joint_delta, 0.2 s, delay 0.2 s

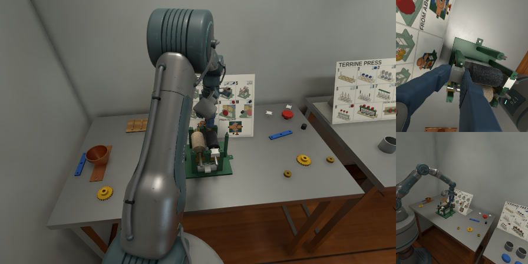R joints 18 40 86 -1 62 -108, 584 -189 150, -14 3 -99, -99 0 14, 24. Torso joints 192. Base. Camera -79 -86 713, 74 -6 -67, -10 -100 -2

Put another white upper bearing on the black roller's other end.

R499497506501497501476 B500500500
